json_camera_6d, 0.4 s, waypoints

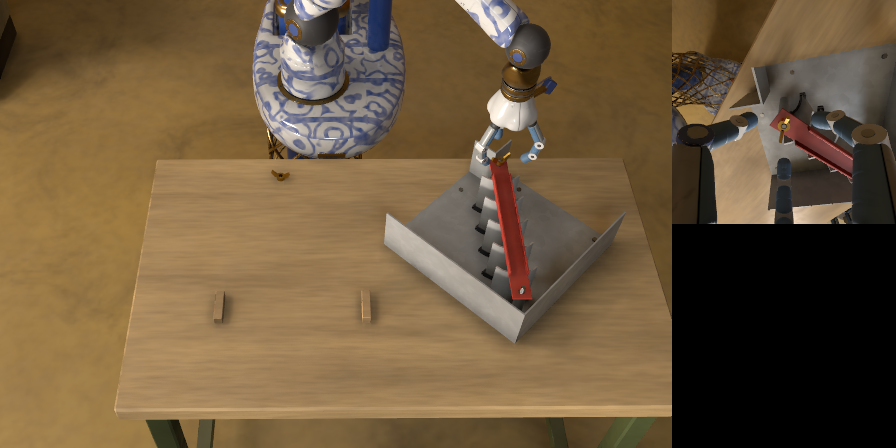R 319 -142 1553, 0 61 79, 11 79 -61, 69, tips 0 -42 146, 37 22 146, -37 22 145. Base. Camera 2141, 1 -62 -79
{"arm": {"position": [0.319, -0.142, 1.553], "rotation": [0.994, -0.084, 0.064, 0.106, 0.786, -0.609], "gripper": 0.069, "thumb": [0.000, -0.042, 0.146], "index": [0.037, 0.022, 0.146], "middle": [-0.037, 0.022, 0.145]}, "base": [0.000, 0.000, 0.000]}

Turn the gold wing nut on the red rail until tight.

{"arm": {"position": [0.320, -0.138, 1.538], "rotation": [0.980, -0.161, 0.116, 0.197, 0.708, -0.678], "gripper": 0.069, "thumb": [0.000, -0.043, 0.145], "index": [0.037, 0.022, 0.146], "middle": [-0.038, 0.021, 0.145]}, "base": [0.000, -0.001, 0.000]}
